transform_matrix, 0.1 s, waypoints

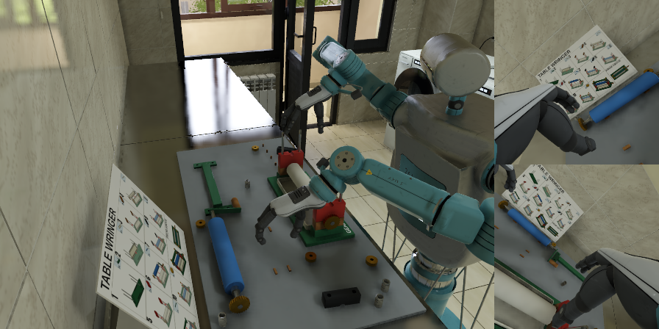R 447 -182 253, 9 -8 -99, 99 -11 9, 94, tips 15 -8 124, 21 101 126, 4 102 126. L 639 154 167, 20 -8 -98, -98 -8 -20, 65, tips 15 -7 125, 21 -87 126, 4 -87 126. Base. Camera 851 747 713, -20 -84 -50, -97 25 -2
right matrix: 0.118 0.989 0.086 0.447 0.991 -0.112 -0.076 -0.182 -0.066 0.094 -0.993 0.253; gripper: 0.094; thumb: 0.015 -0.008 0.124; index: 0.021 0.101 0.126; middle: 0.004 0.102 0.126
left matrix: 0.062 -0.977 0.203 0.639 -0.994 -0.079 -0.079 0.154 0.093 -0.196 -0.976 0.167; gripper: 0.065; thumb: 0.015 -0.007 0.125; index: 0.021 -0.087 0.126; middle: 0.004 -0.087 0.126
base: 0.000 0.000 0.000

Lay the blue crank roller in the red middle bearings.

right matrix: 0.140 0.984 0.109 0.445 0.990 -0.142 0.016 -0.233 0.031 0.105 -0.994 0.253; thumb: 0.015 -0.008 0.125; middle: 0.004 0.101 0.126
left matrix: 0.057 -0.976 0.210 0.670 -0.994 -0.074 -0.075 0.115 0.089 -0.205 -0.975 0.157; gripper: 0.066
